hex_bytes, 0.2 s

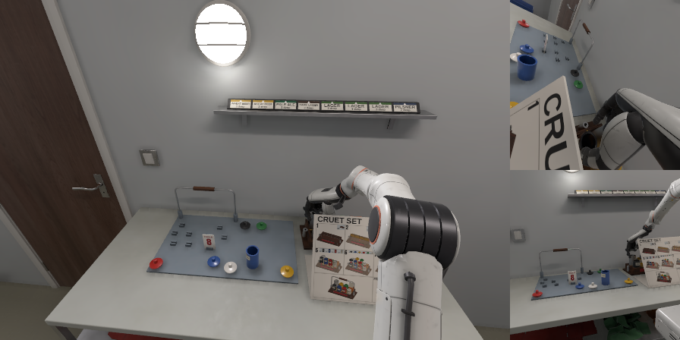R 267 653 705, 4 100 -1, -66 3 75, 37, tips 22 26 177, 21 107 178, 9 62 105, -14 57 94, -30 55 85. Base. Camera 785, 0 49 87, 100 0 0

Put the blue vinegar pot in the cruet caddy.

89A84F7C68097F698EBAD800800800800800800800800800800800800800800800800800800
